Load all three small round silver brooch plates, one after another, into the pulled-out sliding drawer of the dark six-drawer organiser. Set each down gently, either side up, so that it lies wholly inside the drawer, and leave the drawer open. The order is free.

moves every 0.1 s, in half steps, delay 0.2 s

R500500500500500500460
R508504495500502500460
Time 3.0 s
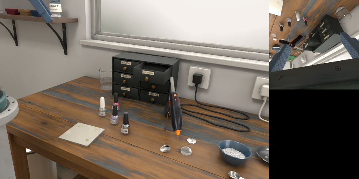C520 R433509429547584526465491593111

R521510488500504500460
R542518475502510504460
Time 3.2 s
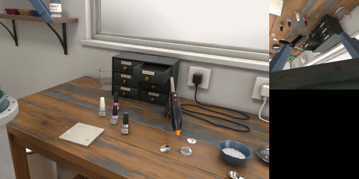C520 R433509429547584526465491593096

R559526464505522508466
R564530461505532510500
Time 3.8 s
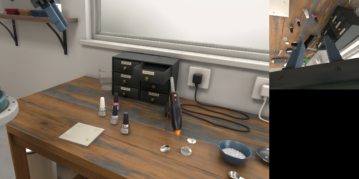C520 R449517420545587518491484598041

R553524468509538511500
R553526468509538511500
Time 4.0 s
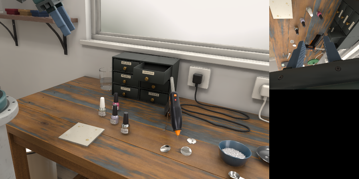C520 R454519417544589515506481598041

R553526468509538511500
R553524468509540511500
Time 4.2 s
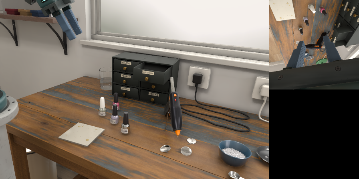C520 R459522413542590512519478596041

R555524468509540511500
R555526468509538511500
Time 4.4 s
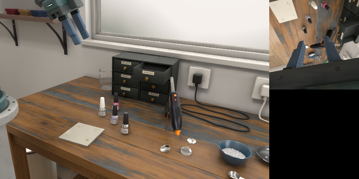C520 R465524410540591509533476591041

R557528466511538511500
R557528466511538511500
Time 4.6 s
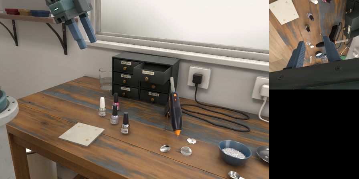C520 R470527407537593507546475585041

R557528466511540511500
R559528466511540511500
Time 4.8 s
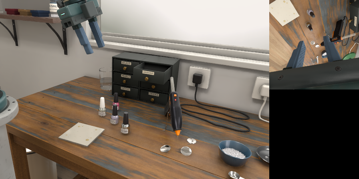C520 R476529404534594506557474578041

R561528465511538511500
R562530463511538511500
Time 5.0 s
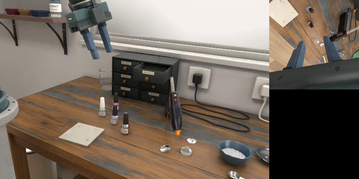C520 R480532401532595505566474570041

R562532463513538511500
R566534461513538511500
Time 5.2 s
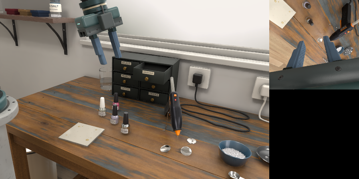C520 R486534398529596505575474560041

R566534461513536511500
R570536460513536513500
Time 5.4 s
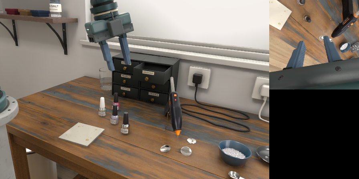C520 R494539393525597506586475545041

R572538460513536513500
R574542458514538515500
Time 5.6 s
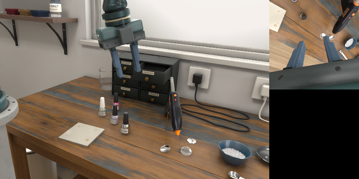C520 R501542389522597508591477533041

R574542458514538515500
R576544458514536515500
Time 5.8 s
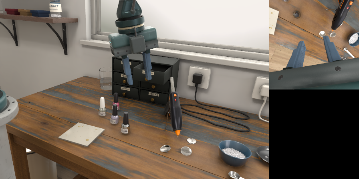C520 R508546386518598510596480520041

R576546458514536515500
R574550458514536515500
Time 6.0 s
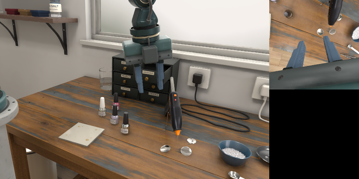C520 R516551381514598513599485507041

R572552460514536515500
R571558464514532515500
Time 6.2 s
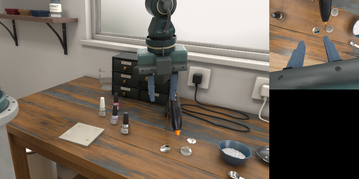C520 R523555377510598516599490494041

R567564471511526511500
R552562478507518507500
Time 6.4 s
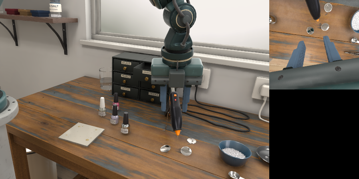C520 R530561374507598519598496482041

R531548491502510502500
R514528499500504500500
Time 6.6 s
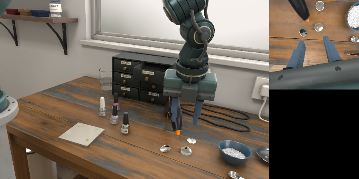C520 R536567371505597522597500476041

hold
hold
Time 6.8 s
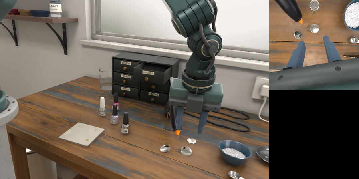C520 R538571371506597522597500474041

hold
R500514504
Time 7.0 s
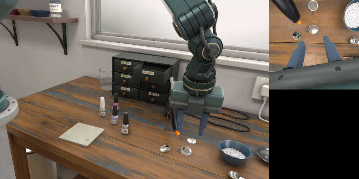C520 R538571371506597522596500474041

R501532510
R502550516
R504560520
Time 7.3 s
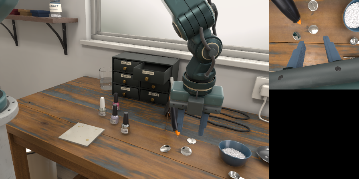C520 R538573372506597521597500474041

R504562520
R504556516500498500500
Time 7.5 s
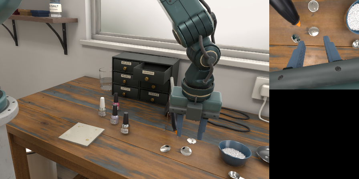C520 R538578373506598521597500474041

R503544512
R503534510
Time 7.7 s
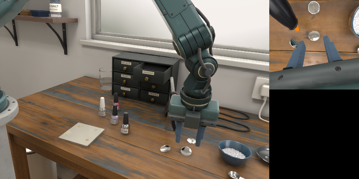C520 R539584375505598521597500474041

R503522508
R500514504
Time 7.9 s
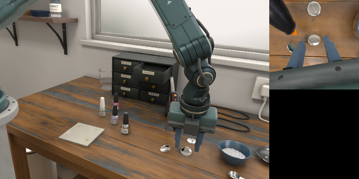C520 R539588376505598521597500475041

R500506502
R500502500
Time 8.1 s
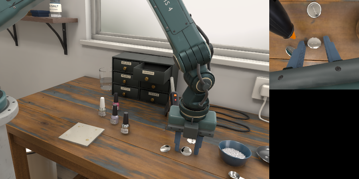C520 R539590377505598521597500475041

R500502500500500500460
hold
hold
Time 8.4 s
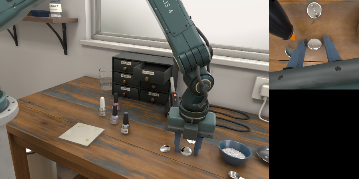C520 R539591377506598521597500475041

hold
hold
hold
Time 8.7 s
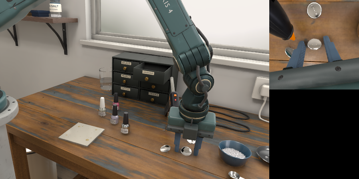C520 R539591377505598521597500475030

hold
hold
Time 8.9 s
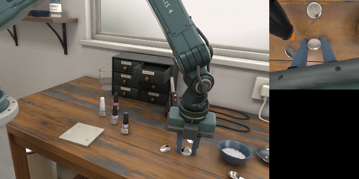C520 R539591377506598521597500475029

R498490498
R498474496
R496446496
R492424505
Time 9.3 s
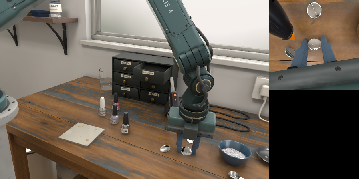C520 R539590377506598521597500475029

R488406523
R481400546502500500500
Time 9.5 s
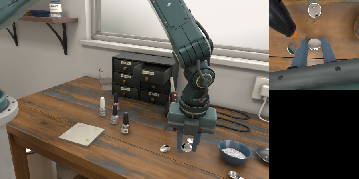C520 R539586376506598521597500475029

R473404567504498498500
R470414582505496493500
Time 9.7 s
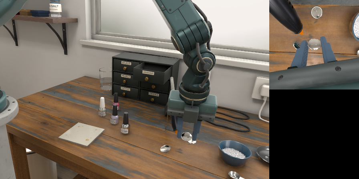C520 R537574379506597521597500475029

R467426592509498491500
R466434600511504491500
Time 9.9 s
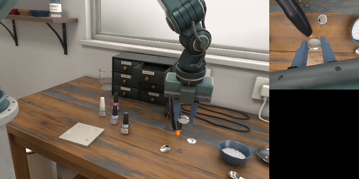C520 R534565386507597523597499475029

R465442606511508493500
R465448608510510497500
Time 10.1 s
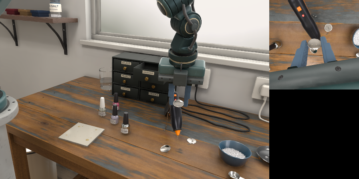C520 R531558396510596526597496475029

R465452610506512501500
R465458610503512506500
